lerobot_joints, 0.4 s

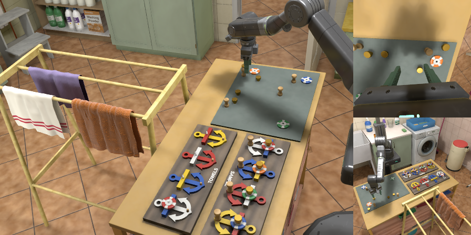R joints 26 64 46 0 70 -35, 647 -362 101, 0 0 -100, 14 -99 0, 62. Torso joints 537. Base. Camera 199 1127 1109, 39 -67 -64, -90 -41 -12
{"j1.pos": 26.3, "j2.pos": 64.3, "j3.pos": 46.3, "j4.pos": 0.0, "j5.pos": 69.6, "j6.pos": -34.6, "grip.pos": 57, "t1.pos": 537.5, "forward.pos": 0.0, "left.pos": 0.0, "turn_left.pos": 0.0}

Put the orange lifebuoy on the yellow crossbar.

{"j1.pos": 33.0, "j2.pos": 72.7, "j3.pos": 30.7, "j4.pos": 0.2, "j5.pos": 76.7, "j6.pos": -37.8, "grip.pos": 57, "t1.pos": 537.5, "forward.pos": -0.1, "left.pos": 0.1, "turn_left.pos": 0.0}
